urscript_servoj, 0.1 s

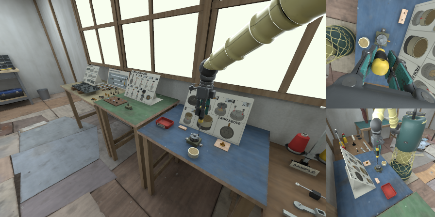R joints 155 7 11 98 -13 -59 145, 739 -180 229, 0 0 -100, 76 -65 0, 31. Torso joints 494. Base. Camera 142 4 552, 89 4 -46, 5 -100 0
servoj([2.7080, 0.1237, 0.1999, 1.7107, -0.2246, -1.0363, 2.5227])
rq_move(184)
set_torso([0.494])
set_base([0.000, 0.000, 0.0000])

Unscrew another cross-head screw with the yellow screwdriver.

servoj([2.7074, 0.1238, 0.2015, 1.7135, -0.2261, -1.0339, 2.5198])
rq_move(205)
